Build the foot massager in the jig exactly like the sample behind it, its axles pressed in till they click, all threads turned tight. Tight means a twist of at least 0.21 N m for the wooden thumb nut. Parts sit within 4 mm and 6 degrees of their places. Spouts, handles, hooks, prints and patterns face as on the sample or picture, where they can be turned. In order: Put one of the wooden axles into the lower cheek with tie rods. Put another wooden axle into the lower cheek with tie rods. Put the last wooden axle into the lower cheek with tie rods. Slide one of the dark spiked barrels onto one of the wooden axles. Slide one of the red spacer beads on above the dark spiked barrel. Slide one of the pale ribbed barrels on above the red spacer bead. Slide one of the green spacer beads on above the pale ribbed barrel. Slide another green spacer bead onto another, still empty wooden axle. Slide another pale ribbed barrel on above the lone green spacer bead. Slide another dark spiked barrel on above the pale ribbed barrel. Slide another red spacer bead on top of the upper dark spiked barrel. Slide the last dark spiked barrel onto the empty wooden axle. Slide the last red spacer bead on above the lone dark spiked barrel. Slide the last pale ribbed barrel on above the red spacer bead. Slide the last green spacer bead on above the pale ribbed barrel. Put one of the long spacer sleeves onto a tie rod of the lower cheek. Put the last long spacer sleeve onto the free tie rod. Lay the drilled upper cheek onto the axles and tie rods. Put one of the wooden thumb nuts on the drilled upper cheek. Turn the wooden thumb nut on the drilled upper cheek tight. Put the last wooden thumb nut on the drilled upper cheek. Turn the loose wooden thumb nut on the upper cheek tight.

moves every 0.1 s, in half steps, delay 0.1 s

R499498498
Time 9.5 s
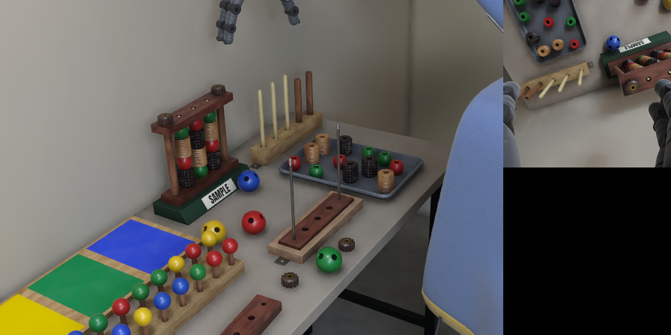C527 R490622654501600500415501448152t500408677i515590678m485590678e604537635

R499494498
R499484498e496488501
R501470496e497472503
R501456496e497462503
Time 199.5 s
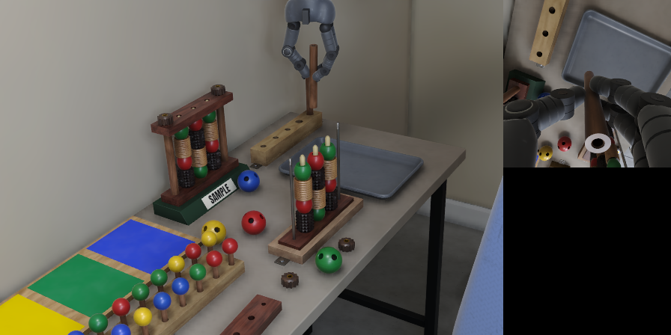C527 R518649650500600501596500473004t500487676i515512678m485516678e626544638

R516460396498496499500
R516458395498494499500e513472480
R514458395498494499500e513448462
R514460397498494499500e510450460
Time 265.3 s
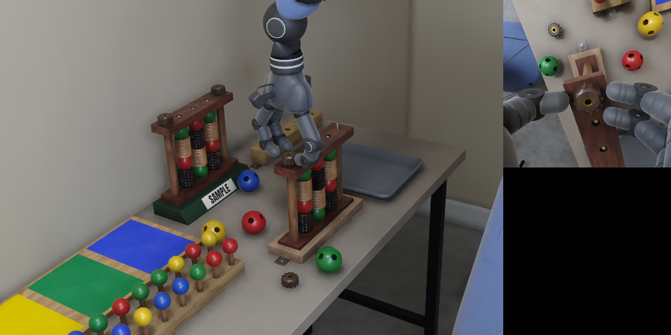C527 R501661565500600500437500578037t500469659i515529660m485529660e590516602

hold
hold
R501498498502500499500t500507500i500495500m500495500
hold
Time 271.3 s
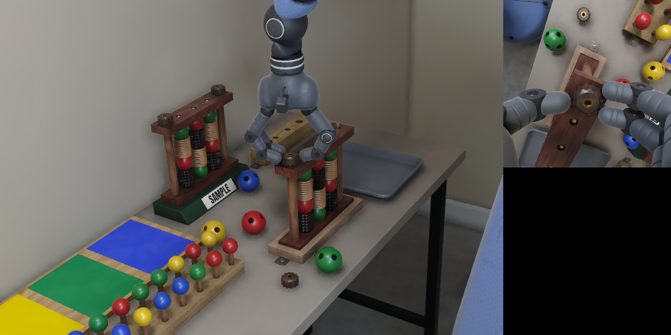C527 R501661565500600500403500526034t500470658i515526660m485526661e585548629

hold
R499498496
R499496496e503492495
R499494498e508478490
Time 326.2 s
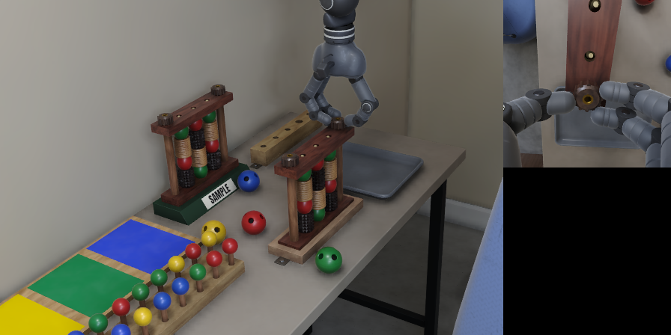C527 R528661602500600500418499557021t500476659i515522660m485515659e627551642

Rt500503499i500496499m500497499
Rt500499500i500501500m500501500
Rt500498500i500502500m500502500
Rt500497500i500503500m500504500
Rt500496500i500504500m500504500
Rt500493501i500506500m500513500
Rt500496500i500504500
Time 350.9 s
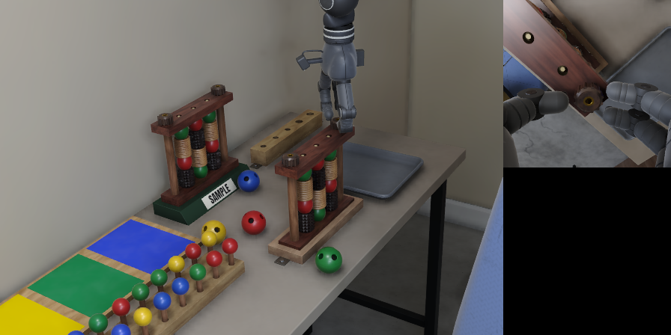C527 R528661601500600500479500598038t500469658i515529660m485529660e626529626

R499498496502462499500
hold
R499498498
hold
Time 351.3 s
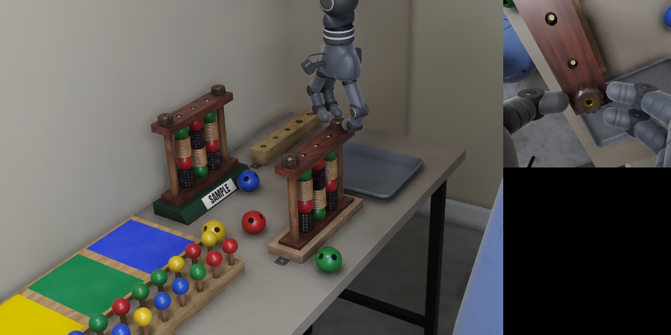C527 R528661601500600501455499589038t500469658i515529660m485529660e625527625

Rt500505500i500495500m500495500
R501498496500500500500
Rt500504500i500495500m500495500
Rt500503500i500495500m500495500
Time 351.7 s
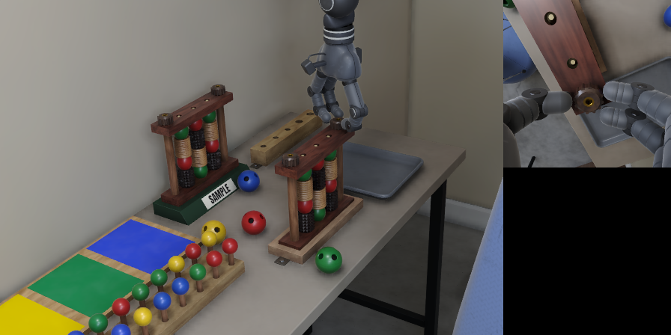C527 R528661601500600501455499589029t500473658i515525660m485525660e626527625

R499496498i500495500m500495500
Rt500503500i500495500m500495500
Rt500503500i500501500m500495500
Rt500499500i500499500m500499500
Rt500505497i500494497m500495497
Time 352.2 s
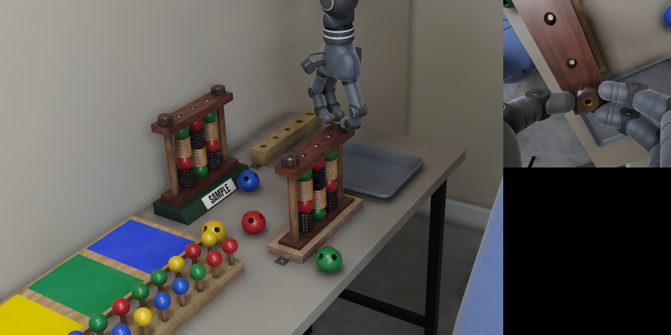C527 R528661602500600501455499589022t500476659i515522660m485520661e626527625

Rt500511494i500489495m500490495
Rt500513494i500489495m500490495
Rt500513494i500488495m500488495
R501498496500518500500t500513493m500488494e502520516
R501498496500556500500t500514493i500487494m500487494
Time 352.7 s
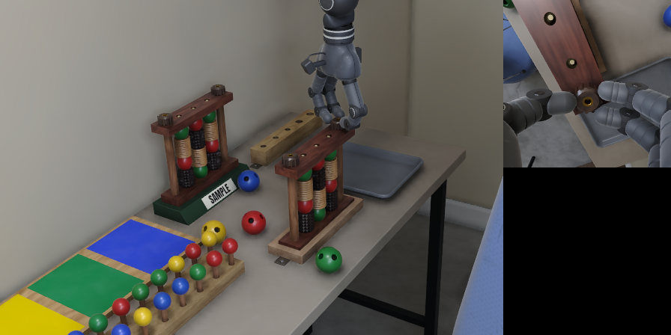C527 R528661602500600501455499589021t500477658i515521660m485519660e626527625

R499498498498584501500t500515492i500486493m500486493
R499500496498594501500t500517491i500485493m500485492
R499500496500594500500t500518490i500483492m500484491e500518515
R499498496500596500500
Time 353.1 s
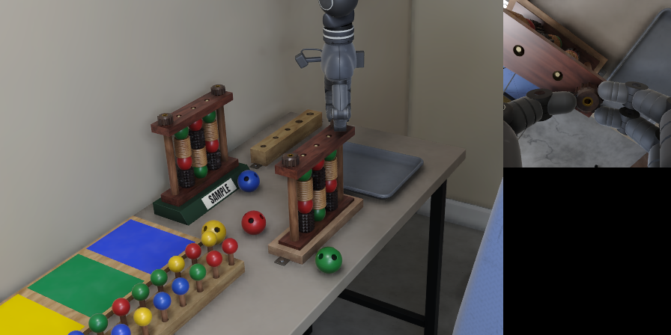C527 R528661601500600501516499599020t500477658i515521660m485519660e626532629

R499500498500596500500e502516514
R499500498500596500500
R499500498500594500500e502516514
R499500498499594502500
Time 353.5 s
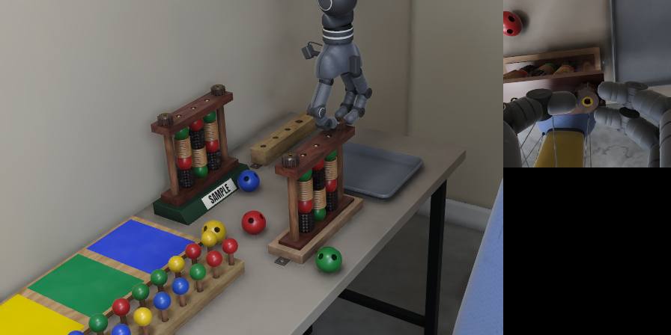C527 R527661601501600501577499563020t500477659i515520661m485519660e626535631

R499500498501594502500e504518514
R500500500500594500500
R499500498500594500500e502516514
R500500500498596501500
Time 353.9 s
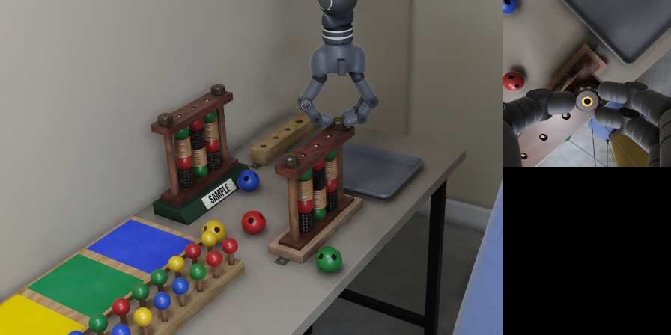C527 R527661601500600501600500498020t500477659i515520661m485519660e626538633

R500500500498596501500e504516514
R502500499500594500500
R502500499501594502500e503516510
R502500499501596502500
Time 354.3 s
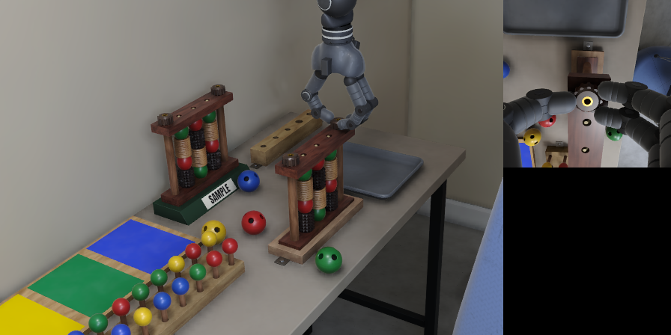C527 R527661601500600501574500433020t500477659i515520661m485519660e626540635

R502500499500596500500e504518514
R502500499500594500500
R502500499500594500500e505516511
R502500499501596502500
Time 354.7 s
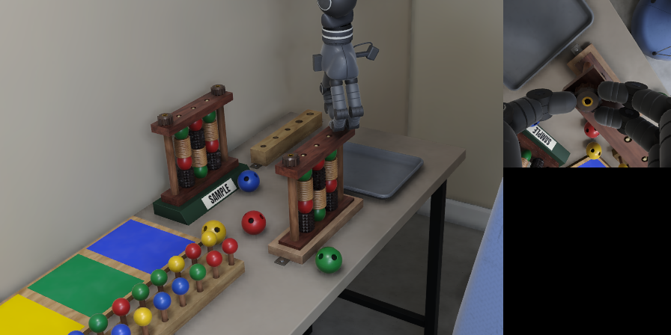C527 R527661602500600501512501401020t500477659i515520661m485519660e626543637

R502500499501596502500e505514511
R502500499500596500500
R502500499500594500500e505514511
R502500499501594502500
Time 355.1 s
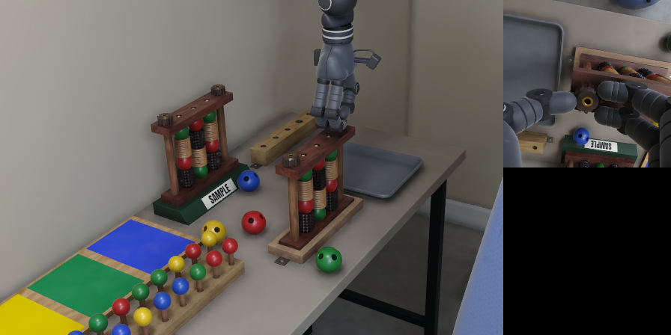C527 R527661602500600501443501418020t500477659i515520661m485519661e626545639

R504500499501594502500e504514509
R504500499500596500500
R501500498500596500500e503514510
R501500498500594500500
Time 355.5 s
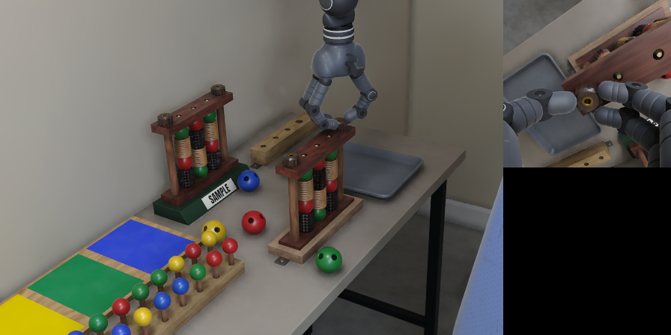C527 R528661602500600501403500475020t500477659i515520661m485519661e626548640

R501500498500594500500e502514508
R501500498500596500500
R501500498500584500500e502512508
R501500498500548500500
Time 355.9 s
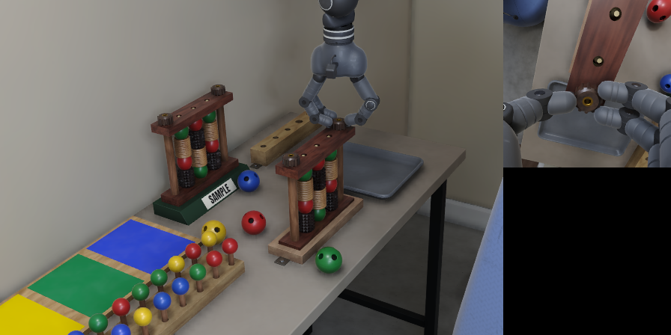C527 R528661602500600501410500544020t500477659i515520661m485519661e626550641

Rm500483490
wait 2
Rt500512494i500489495m500489494
Rt500503499i500497499m500497499
Rt500499500i500501500m500501500
Rt500497500i500503500m500503500
Rt500496500i500504500m500504500
